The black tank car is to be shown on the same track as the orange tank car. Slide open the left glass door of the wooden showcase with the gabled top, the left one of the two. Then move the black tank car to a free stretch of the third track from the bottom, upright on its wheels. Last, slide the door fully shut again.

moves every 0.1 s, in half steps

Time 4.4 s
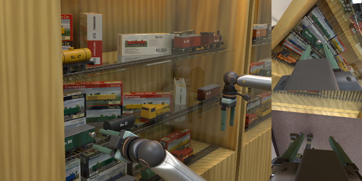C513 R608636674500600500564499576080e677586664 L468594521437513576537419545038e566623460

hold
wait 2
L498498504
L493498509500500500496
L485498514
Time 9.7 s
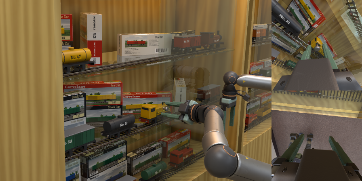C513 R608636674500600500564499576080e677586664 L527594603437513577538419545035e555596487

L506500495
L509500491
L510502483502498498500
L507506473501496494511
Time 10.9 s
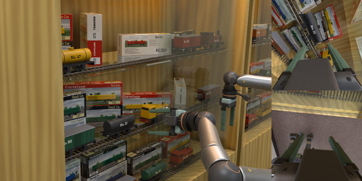C513 R608636674500600500564499576080e677586664 L510602587427521564503406535069e556605478

L445514498534494496500
L446512500536496498500
L450510500532496500500
L458508501528496501500
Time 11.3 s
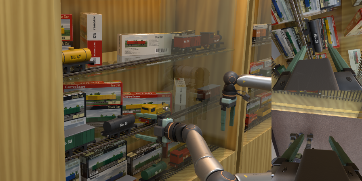C513 R608636674500600500564499576080e677586664 L498605586424507565500401511069e554612477

L472506501520498500500
L482504500514498500500
hold
hold
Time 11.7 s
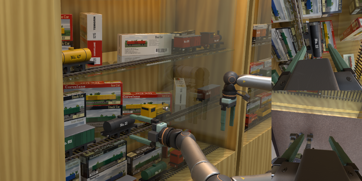C513 R608636674500600500564499576080e677586664 L494606587423500564500400500069e553614478

hold
L494500505
L487500512
L478500521
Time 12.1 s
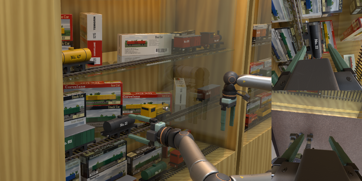C513 R608636674500600500564499576080e677586664 L492606588423500564500400500069e553613479

L471500528
L463500532e486484536
L461500533
L461498533
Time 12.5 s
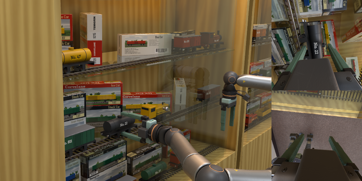C513 R608636674500600500564499576080e677586664 L484606595423500564500400500069e550611486

L465500530
L474498523
L483500514
L493500505
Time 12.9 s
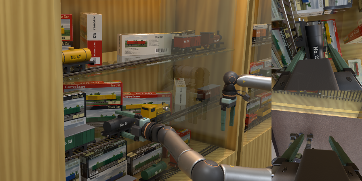C513 R608636674500600500564499576080e677586664 L480606600423500564500400500069e548610493

hold
L500500500
hold
L500500500500500500481
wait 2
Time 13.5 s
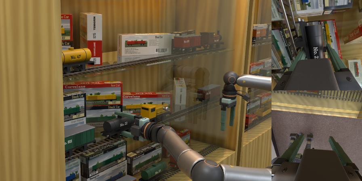C513 R608636674500600500564499576080e677586664 L479606600423500564500400500056e548610493

hold
hold
hold
hold
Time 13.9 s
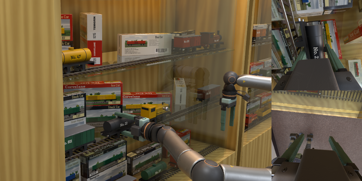C513 R608636674500600500564499576080e677586664 L479606600423500564500400500055e548610493

L500500500500500500490
hold
hold
hold
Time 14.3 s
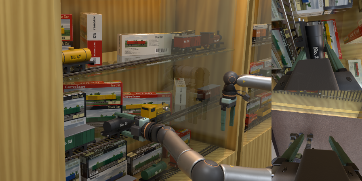C513 R608636674500600500564499576080e677586664 L479606600423500564500400500054e548610493

hold
L500496500
L500490498
L503480494
L509474487
